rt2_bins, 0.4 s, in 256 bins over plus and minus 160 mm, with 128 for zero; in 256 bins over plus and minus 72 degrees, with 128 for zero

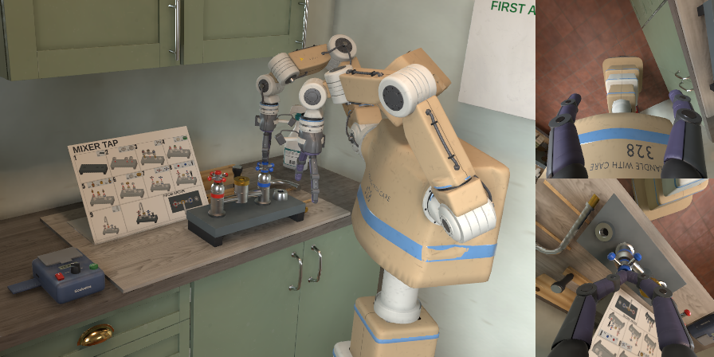R 285 -463 233, 1 0 -100, 34 94 0, 0, tips 0 -3 144, 0 6 145. L 282 -32 306, 0 0 -100, 0 -100 0, 126, tips 0 75 146, 0 -74 147. Base. Camera 726 1333 864, -23 -91 -35, -97 22 6

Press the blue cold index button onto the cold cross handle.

0 129 127 134 128 128 128 255 128 127 128 128 128 128 128 128 128 128 128 128 0 128 128 128 128 128 128 128 128 128
